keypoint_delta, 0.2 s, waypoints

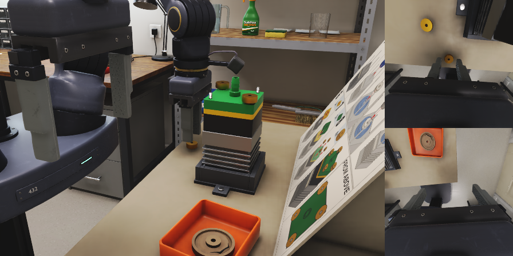R -105 124 324, 0 100 0, -37 0 -93, 110. L -1 264 645, 0 100 0, -37 0 -93, 34. Camera 301, 0 37 93, 100 0 0

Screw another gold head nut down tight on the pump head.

R500500500500500500500500500 L501507500499499499499499499
